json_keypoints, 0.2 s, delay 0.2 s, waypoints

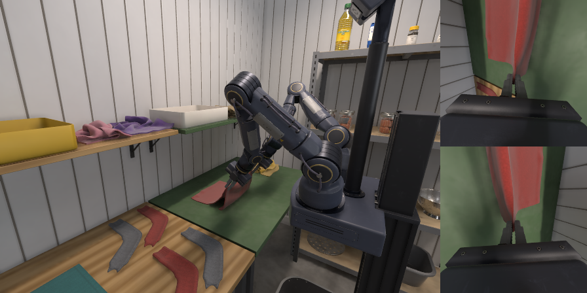R 455 -115 136, 54 0 -84, 84 0 54, 6. L 455 134 135, 54 0 -84, -84 0 -54, 6. Base. Camera -37 904 585, 56 -79 -27, -82 -58 1
{"right": {"points": [390.6, -115.0, 237.2, 444.0, -115.3, 129.0, 465.9, -115.3, 142.9]}, "left": {"points": [390.3, 134.8, 236.1, 444.2, 134.4, 128.2, 465.9, 134.4, 142.1]}, "base": [0.0, 0.0, 0.000]}

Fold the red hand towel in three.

{"right": {"points": [359.7, -115.5, 207.5, 403.9, -115.7, 95.1, 428.1, -115.7, 107.9]}, "left": {"points": [359.2, 135.0, 206.3, 403.5, 135.0, 93.9, 427.6, 134.9, 106.7]}, "base": [0.4, -0.1, 0.000]}
